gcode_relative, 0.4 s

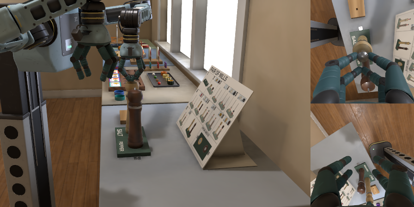R 314 -361 342, 0 0 -100, -98 21 0, 48, tips 18 -32 131, 19 32 131, -19 32 131, -19 -32 131. L 346 -4 248, 0 0 -100, 100 10 0, 18, tips 19 18 130, 19 -16 131, -19 -7 128, -19 5 127. Base. Camera 572 -1211 542, -10 95 -31, 99 11 1

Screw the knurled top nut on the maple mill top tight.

T1 G91 G1 X0.0 Y0.0 Z0.0 A0.0 B0.0 C0.0 S48.0
T2 G91 G1 X-13.2 Y8.7 Z0.3 A-0.3 B0.0 C-49.4 S3.3
